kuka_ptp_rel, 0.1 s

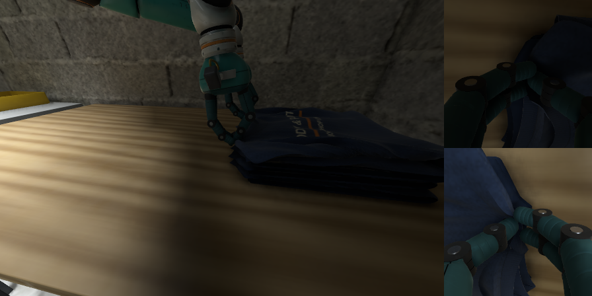R joints 121 -17 -82 40 91 -90 -44, 389 252 75, 10 -15 -98, -57 80 -18, 0, tips 0 -8 146, 12 4 147, -12 9 146. L joints 83 81 -69 90 -81 71 -28, 542 355 72, 10 -16 -98, 57 -80 19, 0, tips 0 18 143, 12 8 143, -12 4 144. Torso joints 434. Base. Head 45 28. Camera 167 64 199, 62 62 -47, 71 -71 0

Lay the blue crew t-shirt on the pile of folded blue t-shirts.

R: PTP_REL {A1 -0.07, A2 0.33, A3 -0.01, A4 0.41, A5 -0.03, A6 0.00, A7 0.08}
R: GRIP(0.5)
L: PTP_REL {A1 0.11, A2 -0.19, A3 -0.01, A4 -0.12, A5 -0.06, A6 0.09, A7 0.10}
